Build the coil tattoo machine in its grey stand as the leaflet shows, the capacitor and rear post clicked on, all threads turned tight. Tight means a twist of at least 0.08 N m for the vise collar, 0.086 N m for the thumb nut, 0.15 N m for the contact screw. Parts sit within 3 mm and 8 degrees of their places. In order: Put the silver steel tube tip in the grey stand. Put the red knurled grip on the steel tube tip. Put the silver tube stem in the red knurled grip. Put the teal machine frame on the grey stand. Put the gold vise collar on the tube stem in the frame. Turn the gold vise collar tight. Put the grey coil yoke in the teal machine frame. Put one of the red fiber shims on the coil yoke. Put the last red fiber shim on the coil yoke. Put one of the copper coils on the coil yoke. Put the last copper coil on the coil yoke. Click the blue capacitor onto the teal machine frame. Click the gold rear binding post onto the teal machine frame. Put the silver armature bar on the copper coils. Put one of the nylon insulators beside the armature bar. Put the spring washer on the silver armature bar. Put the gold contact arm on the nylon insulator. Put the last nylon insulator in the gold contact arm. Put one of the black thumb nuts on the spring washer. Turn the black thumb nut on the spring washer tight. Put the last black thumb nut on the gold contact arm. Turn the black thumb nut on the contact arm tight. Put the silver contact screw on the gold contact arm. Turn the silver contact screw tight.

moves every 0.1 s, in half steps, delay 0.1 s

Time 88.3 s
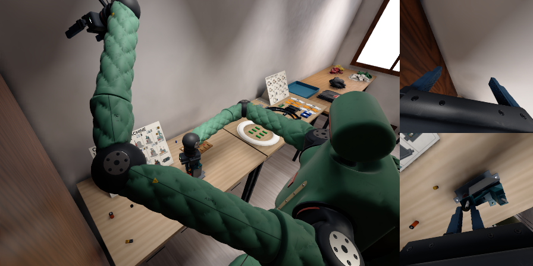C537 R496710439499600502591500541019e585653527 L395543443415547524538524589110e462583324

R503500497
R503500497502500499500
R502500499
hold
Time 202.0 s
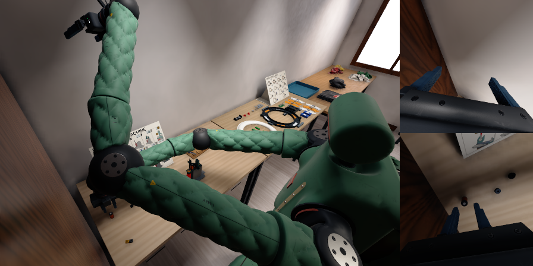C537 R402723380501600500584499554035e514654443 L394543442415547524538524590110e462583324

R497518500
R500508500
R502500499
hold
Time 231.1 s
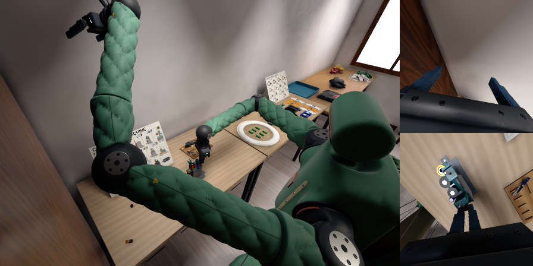C537 R514708454500600500462500592011e608646537 L395543443415546524538524589110e462584324

hold
hold
hold
hold
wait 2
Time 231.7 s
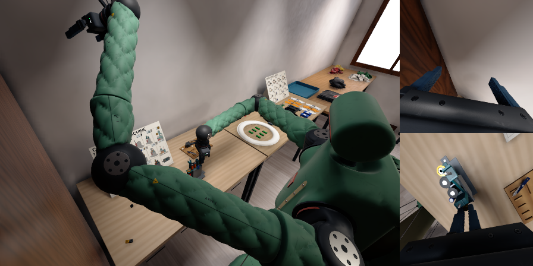C537 R514708454500600500462500592011e608646537 L395543443415547524538524589110e462584324

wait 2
R499498496
R495498494501498502500
R495500494
hold
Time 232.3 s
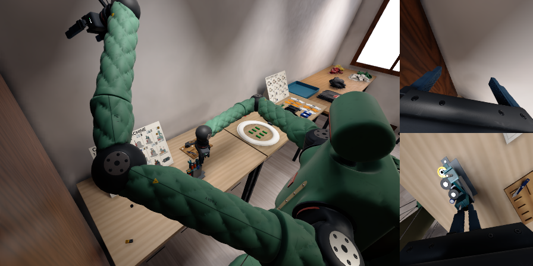C537 R513709453500600500461500592011e607646536 L394543443415547524538524589110e462584324

R502502496
R502504496
R500504497
R502506499
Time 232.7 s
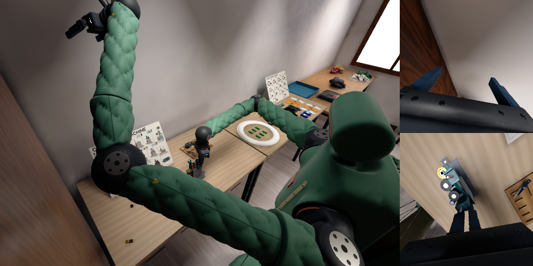C537 R513710453500600500461500592011e607647536 L395543443415547524538524589110e462584324

R502508499
R500508497
R500510497
R500514497
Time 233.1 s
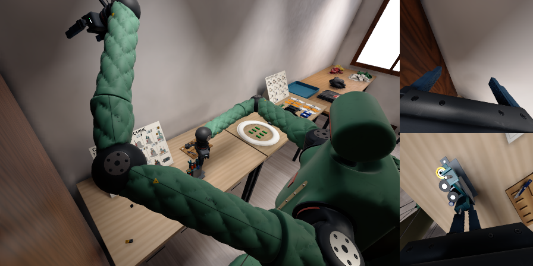C537 R513711453499600500461500592011e607648536 L395543443415546524538524589110e462584324

hold
R500498497500500500500
hold
hold
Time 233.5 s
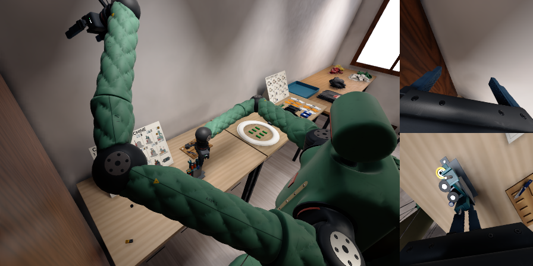C537 R512711453499600500461500592011e607648536 L394543443415547524538524589110e462584324

hold
hold
hold
R502498496500500500510
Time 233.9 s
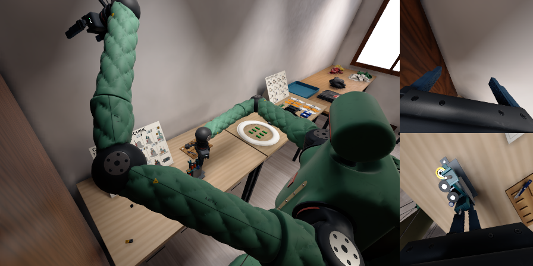C537 R512711453499600500461500592011e607648536 L395543443415547524538524589110e462584324

R502498496500500500506
hold
hold
hold
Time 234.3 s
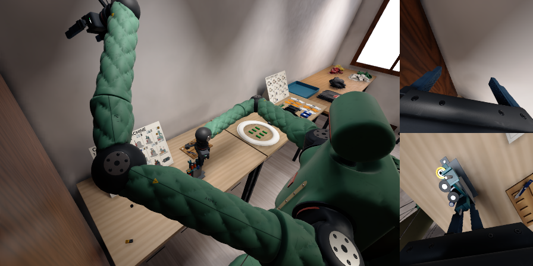C537 R513711453499600500461500592017e607648536 L395543443415547524538524589110e462584324

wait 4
R503492497
R504486499
R504480499
R504476499
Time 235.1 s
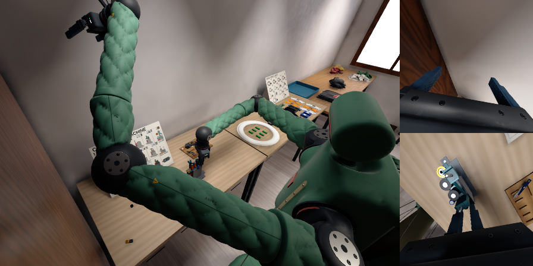C537 R513710454499600500461500592017e608647536 L394543443415547524538524589110e462584324

R504474499
R505474503500502500500
R499476524500508500500
R488478549500516500500
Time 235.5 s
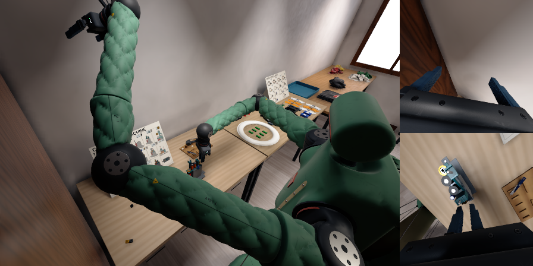C537 R514705455499600500463500593017e609645537 L394543443415547524538524589110e462584324

R477488570500528500500
R472500582500536500507
R469512585500540500500
R468520581502542499500
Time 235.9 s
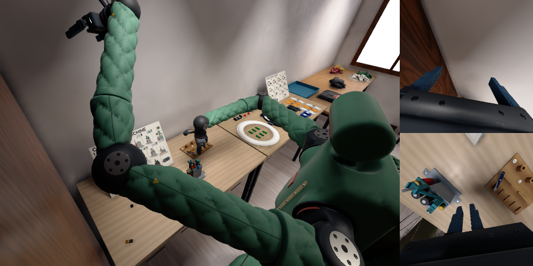C537 R508704472499600500484500599020e615644538 L395543443415547524538524589110e462584324

R468530578502542499500e496510498
R468536575501542502500e492512496
R470546574501540502500
R474556563501534502500 L503496495
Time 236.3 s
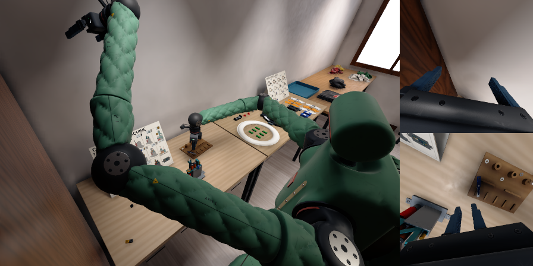C537 R501712490500600500517500599024e617645539 L394543443415547524538524589110e462584324

R481558546500524500500
R487554531500514500500
R494542518503508500500
R498530507
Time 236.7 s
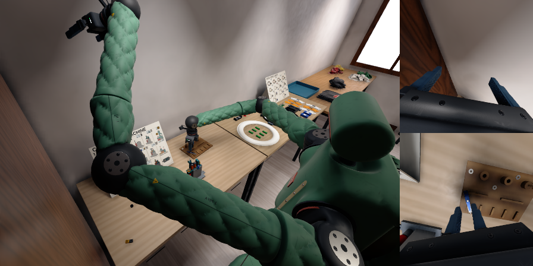C537 R497724500501600499533500595024e616650538 L395543443415547524538524589110e462584324

R498514501
R500506500
hold
hold
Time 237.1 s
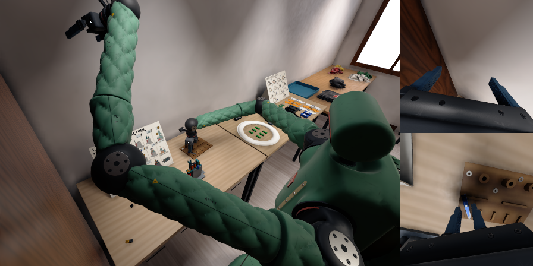C537 R496728501500600500533500594024e616652538 L395543443415547524538524589110e462584323

hold
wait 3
R500510497500498500500
R500522497
R500524497
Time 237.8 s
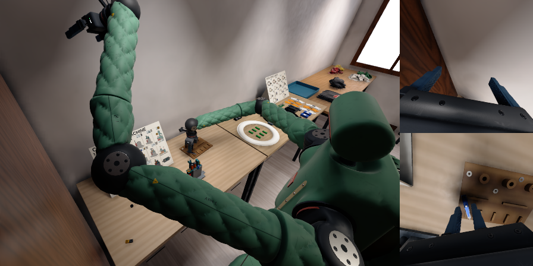C537 R496729501500600500533500595024e616653537 L395543443415547524538524589110e462584324

R499516496
R499510496
R500506497
hold
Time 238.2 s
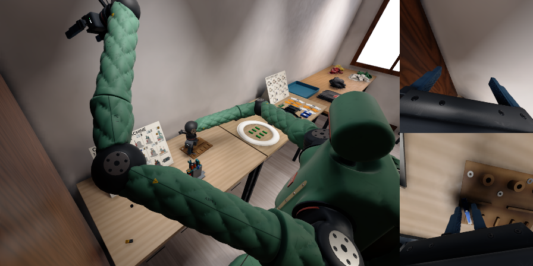C537 R496734501500600500532500595024e615655537 L395543443415547524538524589110e462584324

hold
R500496497500500500483
hold
hold
